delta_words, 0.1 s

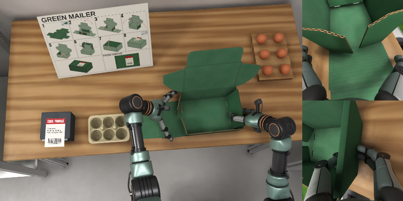R 353 1280 326, -42 80 42, 90 35 25, 25, tips 0 -23 146, 12 19 146, -12 19 147. L 102 1301 327, 75 66 -1, -10 9 -99, 126, tips 0 102 126, 12 -102 129, -12 -101 129. Base. Camera 1322, 0 96 29, 100 0 0

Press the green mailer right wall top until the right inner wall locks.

R right 0 tipaway 0 close 2t500501500i500500499m500499500 L right 18 up 1 near 6 tipaway 0t500501500i500500500m500499499 B500500500
